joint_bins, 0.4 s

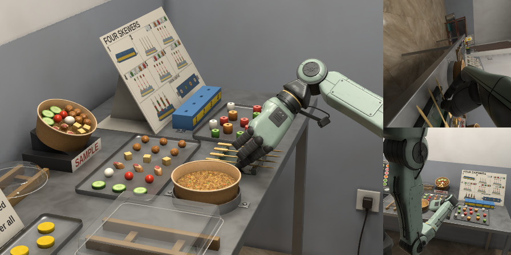R joints -9 -5 113 50 -86 -121, 467 233 27, 57 35 -74, -53 85 0, 0, tips 20 46 149, 22 64 151, 8 53 85, -14 49 75. Torso joints 636. Base. Camera -542 1154 672, 73 -56 -38, -62 -79 -2

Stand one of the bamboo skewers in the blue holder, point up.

135 134 147 140 121 171 0 128 128 128 128 128 128 128 128 127 128 129 127 128 128 128 128
